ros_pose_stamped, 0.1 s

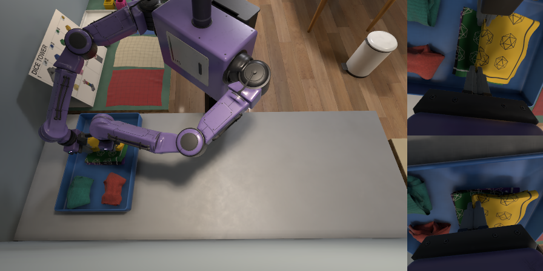R 613 -203 839, -10 9 -99, -67 -74 0, 5. L 535 -113 869, 15 -17 -97, -76 -65 0, 4. Base. Camera 519 434 1757, -30 -29 -91, -67 75 -1
right_pose: {position: {x: 0.6135, y: -0.2029, z: 0.8392}, orientation: {x: -0.931, y: 0.358, z: 0.065, w: 0.025}}
right_gripper: {position: 0.0049}
left_pose: {position: {x: 0.5349, y: -0.1129, z: 0.8690}, orientation: {x: 0.903, y: -0.414, z: 0.103, w: 0.045}}
left_gripper: {position: 0.0040}
base: {forward: 0.0000, left: 0.0000, turn_left: 0.000}

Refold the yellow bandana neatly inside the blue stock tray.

right_pose: {position: {x: 0.6109, y: -0.2053, z: 0.8550}, orientation: {x: -0.931, y: 0.359, z: 0.067, w: 0.024}}
right_gripper: {position: 0.0000}
left_pose: {position: {x: 0.5349, y: -0.1128, z: 0.8691}, orientation: {x: 0.904, y: -0.414, z: 0.102, w: 0.045}}
left_gripper: {position: 0.0000}
base: {forward: 0.0001, left: 0.0000, turn_left: 0.000}
